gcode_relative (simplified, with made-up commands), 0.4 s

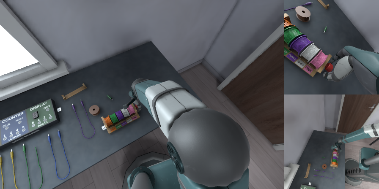R 24 505 55, 10 -35 -93, -16 92 -36, 23, tips 16 21 124, 15 73 125, 7 43 73. Base. Head 72 63. Camera -40 232 735, 14 43 -89, 95 -32 0

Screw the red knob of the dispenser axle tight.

G91 G1 X-0.2 Y-3.5 Z-0.7 A34.7 B4.3 C-1.2 S22.6
